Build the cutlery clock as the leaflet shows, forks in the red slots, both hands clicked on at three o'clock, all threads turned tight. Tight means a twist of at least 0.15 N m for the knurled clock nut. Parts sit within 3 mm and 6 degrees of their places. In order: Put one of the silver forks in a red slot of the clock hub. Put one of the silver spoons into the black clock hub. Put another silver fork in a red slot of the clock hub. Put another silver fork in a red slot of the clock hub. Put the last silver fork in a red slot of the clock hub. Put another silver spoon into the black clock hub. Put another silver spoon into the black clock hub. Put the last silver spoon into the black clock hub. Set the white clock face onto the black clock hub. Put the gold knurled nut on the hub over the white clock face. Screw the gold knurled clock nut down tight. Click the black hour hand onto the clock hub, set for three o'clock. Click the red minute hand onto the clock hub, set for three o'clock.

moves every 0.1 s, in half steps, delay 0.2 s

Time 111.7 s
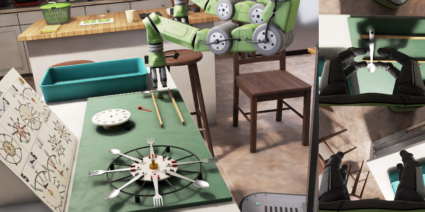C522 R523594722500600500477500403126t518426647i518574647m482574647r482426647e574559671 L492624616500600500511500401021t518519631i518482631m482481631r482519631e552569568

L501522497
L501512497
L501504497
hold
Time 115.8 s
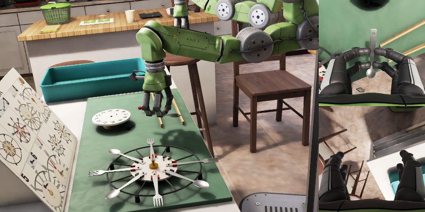C522 R523594722500600500477500403126t518426647i518574647m482574647r482426647e574559671 L494618522500600501524499597005t518512631i518490630m482491631r482509631e569568532

L531504371497394499500
L530510376499398498500
L526516391497412499500
L524520413497430499500
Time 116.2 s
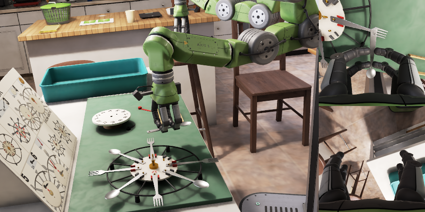C522 R523594722500600500477500403126t518426647i518574647m482574647r482426647e574559671 L500619496500600501451499587005t518512631i518490630m482491631r482509631e569567526

L518524443498454501500
L509526470498474501500
L503520489
L503510496
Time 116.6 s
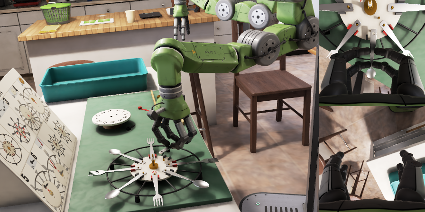C522 R523594722500600500477500403126t518426647i518574647m482574647r482426647e574559671 L503624483500600501423500564005t518512631i518490630m482491631r482509631e569568522

L502504499
hold
hold
hold
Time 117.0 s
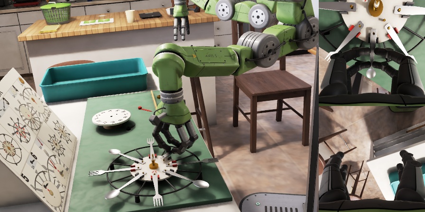C522 R523594722500600500477500403126t518426647i518574647m482574647r482426647e574559671 L503625482500600500422500563005t518512631i518490630m482491631r482509631e569569522

hold
hold
L501500502t500492494i500513492m500512493r500488493
hold
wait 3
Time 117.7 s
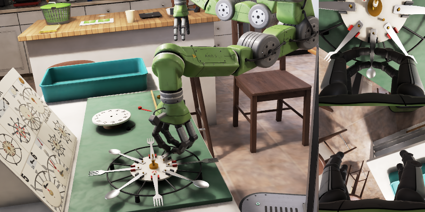C522 R523594722500600500477500403126t518426647i518574647m482574647r482426647e574559671 L503625482500600500422500563005t518512630i518490630m482491631r482509631e569569522

L504502500
L504504500500498500500e500510500
L502506499
L502506499
L502506499
L502508499
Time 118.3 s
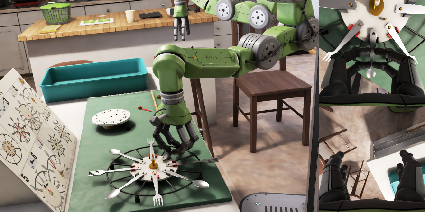C522 R523594722500600500477500403126t518426647i518574647m482574647r482426647e574559671 L504626482500600500422500562005t518512630i518490630m482491631r482509631e569570522

L502506499
L502504499
R502498499
hold
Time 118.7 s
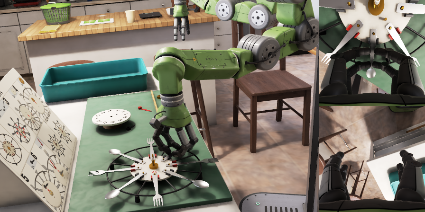C522 R523594722500600500477500403126t518426647i518574647m482574647r482426647e574559671 L504628482500600500422500563005t518512630i518490630m482491631r482509631e569571522

hold
Lt500496497i500507496m500506497r500494497
L502500499500498500500t500500501i500501500m500501500r500499500
Lt500501500i500499500m500499500r500501500
Lt500502500i500498500m500498500r500502500
Lt500503500i500497500m500497500r500503500
Lt500503500i500496500m500496500r500504500
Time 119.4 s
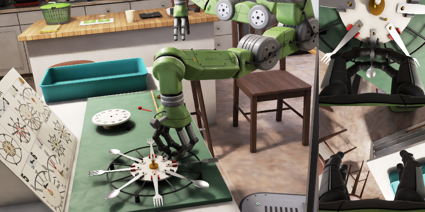C522 R523594722500600500477500403126t518426647i518574647m482574647r482426647e574559671 L504628482500600500421500562006t518512631i518490630m482491631r482509631e569571522

Lt500506500i500493500m500492500r500508500
Lt500504500
hold
Le500488500
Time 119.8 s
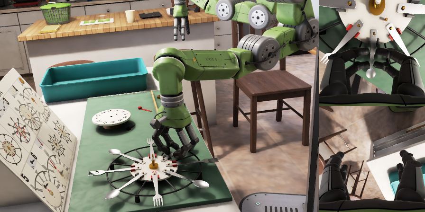C522 R523594722500600500477500403126t518426647i518574647m482574647r482426647e574559671 L504628482500600500421500562017t518517631i518484630m482485631r482515631e569571522

L503488501r500501499
L503472501
L503466501
L502464499
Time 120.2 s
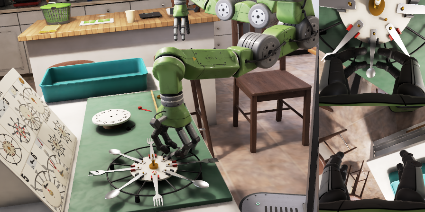C522 R523594722500600500477500403126t518426647i518574647m482574647r482426647e574559671 L504626482500600500421500562021t518519631i518482631m482482631r482518631e569568522

L502476499
hold
hold
hold
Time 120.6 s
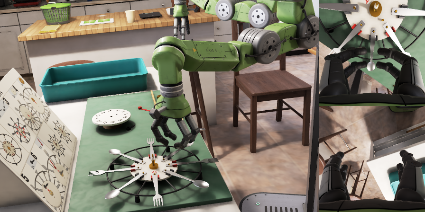C522 R523594722500600500477500403126t518426647i518574647m482574647r482426647e574559671 L504621482500600500421500562021t518519631i518482631m482482631r482518630e569566522

Lt500501501i500499501m500499500r500501501
Lt500514508i500485509m500485508r500515509
Lt500544512i500456514m500456513r500544514
Lt500565502i500435505m500435505r500565505
Lt500565488i500433490m500433490r500567490
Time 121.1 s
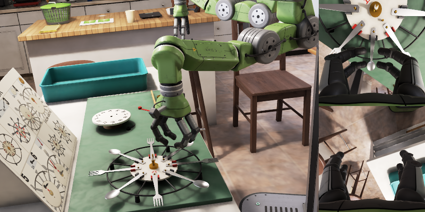C522 R523594722500600500477500403126t518426647i518574647m482574647r482426647e574559671 L504621482500600500421500562037t518527636i518474636m482474636r482526636e569566522

Li500458486m500457486r500542486
Lt500518489i500478487m500478487r500522487
Lm500492494r500508494
hold
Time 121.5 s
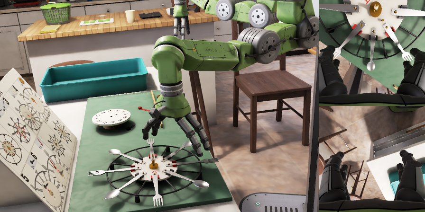C522 R523594722500600500477500403126t518426647i518574647m482574647r482426647e574559671 L504621482500600500421500562126t518598629i518403633m482403633r482597633e569566522

L500496500t500496504i500504502m500505503r500495503
Re498498501 L499484503500502500500t500490509i500511507m500512508r500487508e495508498
L492470511500510500500t500488510i500513508m500513508r500487508
L477460533500526500500t500487510i500512508m500512508r500488508
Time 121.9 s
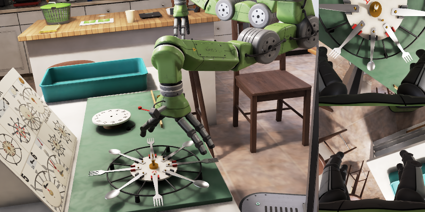C522 R523594722500600500477500403126t518426647i518574647m482574647r482426647e574559671 L503620482500600500421500562126t518598629i518402631m482401631r482599631e569566522

L456454557501542502500t500488508i500510507m500510506r500489507
L438464580502560499500t500496503i500505504m500506504r500495504
L427476593502572499500t500497502i500505503m500505503r500495503
L419486599500578500500t500498502i500505503m500504503r500496503
